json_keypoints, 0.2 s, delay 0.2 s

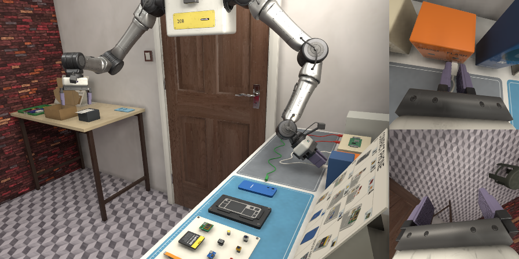R 474 -395 278, 17 3 -98, 81 -57 12, 94. L 256 585 52, 10 78 -62, 99 -13 0, 15. Base. Camera 1325 576 523, -85 -41 -32, -42 91 -5
{"right": {"points": [453.2, -399.2, 396.5, 427.2, -362.7, 271.4, 519.9, -427.7, 285.2]}, "left": {"points": [244.1, 491.3, 125.8, 273.3, 582.8, 51.8, 238.9, 587.3, 51.9]}, "base": [0.0, 0.0, 0.000]}

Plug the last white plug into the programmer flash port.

{"right": {"points": [453.2, -399.0, 396.4, 427.2, -362.6, 271.3, 519.9, -427.5, 285.2]}, "left": {"points": [246.0, 501.7, 126.2, 268.4, 594.7, 53.1, 248.5, 597.3, 53.0]}, "base": [0.0, 0.1, 0.000]}
